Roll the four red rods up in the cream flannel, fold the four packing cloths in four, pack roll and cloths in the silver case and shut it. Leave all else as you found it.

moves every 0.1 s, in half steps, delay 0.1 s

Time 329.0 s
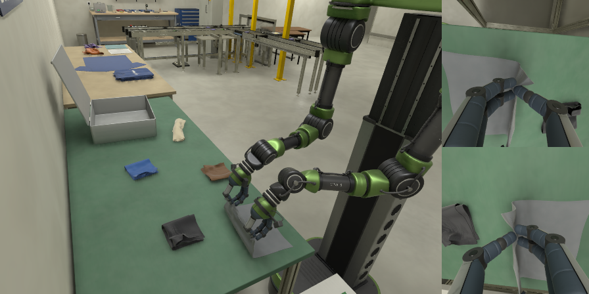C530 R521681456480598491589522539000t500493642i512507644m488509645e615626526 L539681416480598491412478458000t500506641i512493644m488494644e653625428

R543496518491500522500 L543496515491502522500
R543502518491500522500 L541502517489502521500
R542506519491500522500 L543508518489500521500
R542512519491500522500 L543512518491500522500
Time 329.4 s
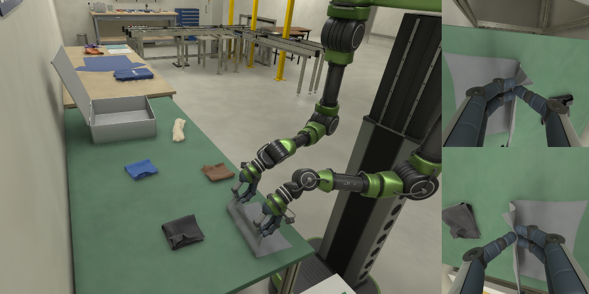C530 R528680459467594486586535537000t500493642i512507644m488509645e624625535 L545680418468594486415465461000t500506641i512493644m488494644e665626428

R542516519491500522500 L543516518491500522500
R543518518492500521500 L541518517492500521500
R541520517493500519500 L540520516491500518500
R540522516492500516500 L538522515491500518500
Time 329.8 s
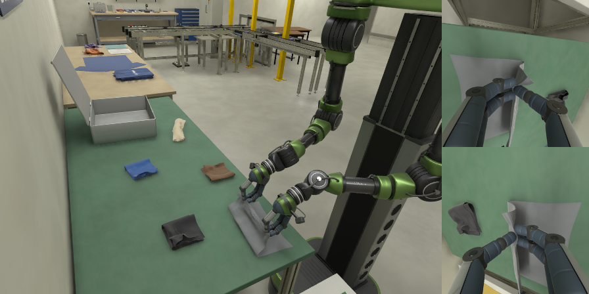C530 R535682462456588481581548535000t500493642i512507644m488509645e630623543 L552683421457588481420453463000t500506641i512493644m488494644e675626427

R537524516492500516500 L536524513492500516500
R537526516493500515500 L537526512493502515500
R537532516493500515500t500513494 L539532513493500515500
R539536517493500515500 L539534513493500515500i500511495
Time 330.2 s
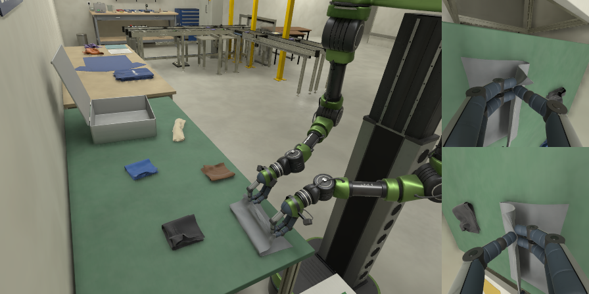C530 R540686465449583478576556533000t500493642i512507644m488509645e631621549 L557687423449583477425444466000t500506641i512493644m488494644e681625425

R535536515494500513500 L536536513494500513500
R532532513495500511500 L530534512495500511500
R524526510496500510500 L525528509496500510500
R518522509 L517522506
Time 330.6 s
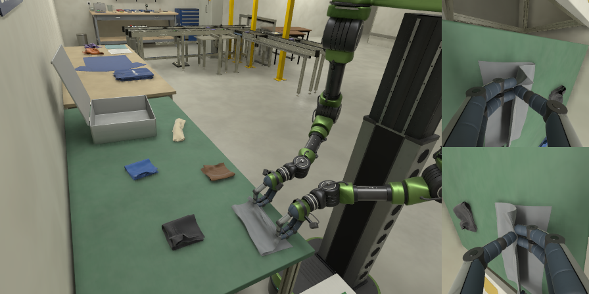C530 R546692467443578475572562531000t500493642i512507644m488509645e630620552 L563692425443578474429437468000t500506641i512493644m488494644e683625423

L512512503
R505506503499500502500
hold
hold
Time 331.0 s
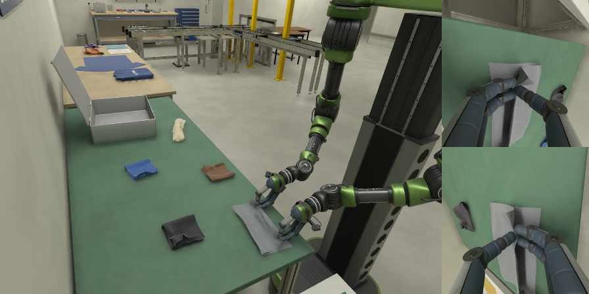C530 R548694467441577474570564531000t500493642i512507644m488509645e630620553 L564694426441577474430436468000t500506641i512493644m488494644e683625423

hold
L501500498
Rt500511494i500491496m500489495 Lt500490495i500509496m500509496
R499496502t500502499i500498499m500496498 L499498497t500499500i500501499m500501499
R497494501501500498500t500493503i500507502m500505501 L497496498501500498500t500509503i500493502m500493501
R494492498502500497500t500489503i500510502m500508501 L495492497t500512504i500490502m500490502
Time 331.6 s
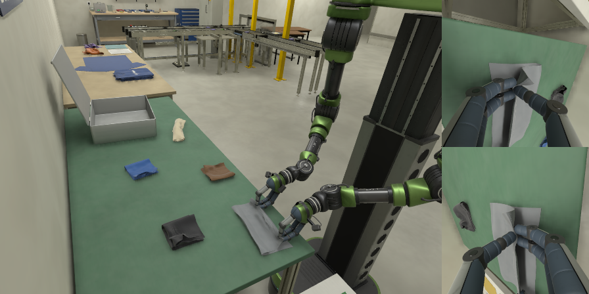C530 R547694468441577474570564531000t500492642i512508645m488509645e630620553 L564694426442577474430436468000t500507642i512492644m488492645e683625423

R495490497503500495500t500488504i500510503m500509502 L495490497502500497500t500513504i500490502m500489502
R495490497502500494500t500493502i500506501m500505501 L496490500503500495500t500507502i500494501m500494501
R498494499503500492500 L500494500503500492500t500502501
R503498502504502490500 L504496500504500490500
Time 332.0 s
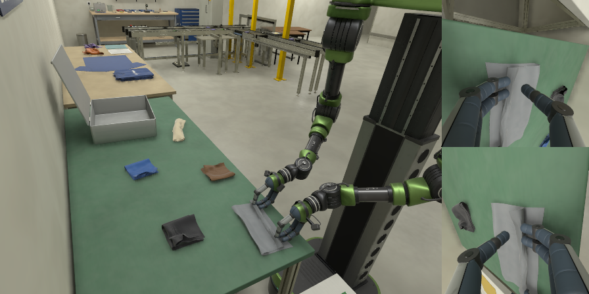C530 R547693467444579475572561532018t500481646i512517647m488517647e631620552 L564693426444579475428439467018t500519646i512483646m488483646e683625423

R508500505506502487500 L509498501506500487500
R512500507507500485500 L512500503508500484500
R515500510509500482500 L517502503509500482500
R515500510508500479500 L520500506508500479500
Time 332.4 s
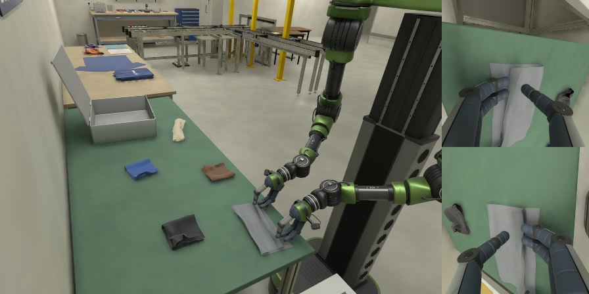C530 R548693469450584479577554533018t500481646i512517646m488517647e632620553 L565693426451584478423446465018t500518646i512483646m488483646e684624423

R518500509509500478500 L522502507509500478500
R518500509509500478500 L519500507509500478500
R519502512509500478500 L520502506509500478500
R519502512509500478500 L520502506511500479500
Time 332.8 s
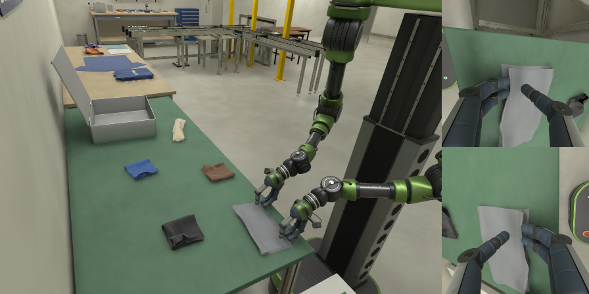C530 R551693470462591484584542536018t500481646i512517646m488517647e633620552 L569694427462591483417458462018t500518646i512483646m488483646e685624424

R519502512509500478500 L522502507511500479500
R519502512509500478500 L522502507511500479500
R519504512508500479500 L524504508508500479500
R520504510508498479500 L522502507508500479500
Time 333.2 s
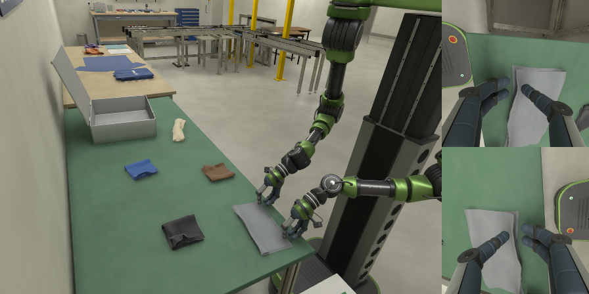C530 R554694472473596489588529538018t500481646i512517646m488517647e634620551 L573694428474596488413471460018t500518646i512483646m488483646e685624424

R518504509508498479500 L520504506508500479500
R512502507507500481500 L515502502509500482500
R508500505508502484500 L510500499509500482500
R504496500508502484500 L505496496508500484500
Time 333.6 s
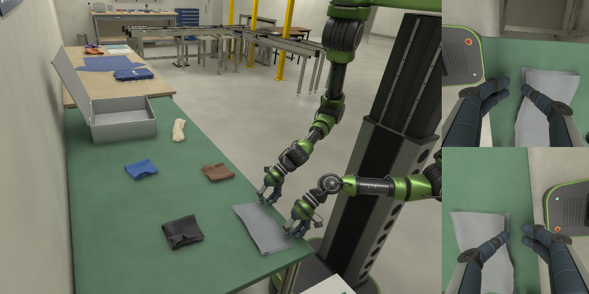C530 R557695474484598493591517539018t500481646i512517646m488517647e634621550 L576695429484599493411483459018t500518646i512483646m488483646e683625425

R504490498508506484500m500501500 L503490495508498484500t500501499
R502484497505508484500 L503484492507496485500
R503478495504512486500 L502478489506494487500i500499500m500499500
R503474495505514489500 L505476489505492489500t500501500
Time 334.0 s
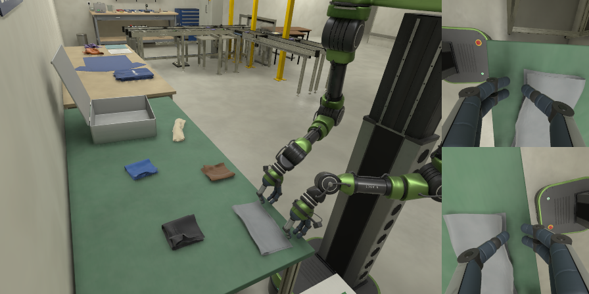C530 R557693474493600497593508536019t500481646i512517646m488518647e632622546 L576693428493600497410492457019t500519645i512483646m488483646e681625426

R503474492504518490500t500499500i500501500m500501500 L506474483504492490500
R502474489502522494500 L508474472502490494500m500499500
R498474485500526496500t500498500i500502500m500502500 L509474456502488497500t500501500i500499500m500499500
R494472480502532497500 L512472439502486497500
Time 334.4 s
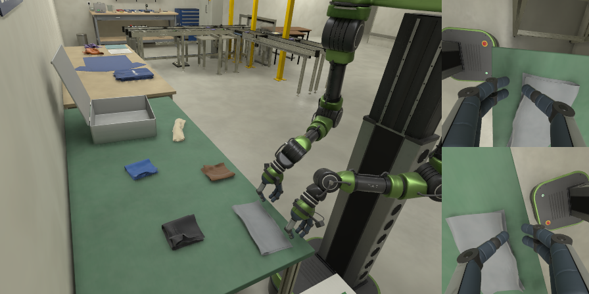C530 R558689472497600499597503524021t500480646i512518647m488519647e629623544 L577689424497600499413497452020t500519645i512482646m488482646e680625427

R493470474502538497500t500498500i500502500m500502500 L514470421502486497500t500501500i500499500m500499500
R490468470501542498500i500502500 L514470410501484498500
R490470468499544497500t500498500i500503500m500502500 L514470403501484498500t500501500i500499500m500499500
R489472469499544497500i500502500m500502500 L515472401499482497500m500499500
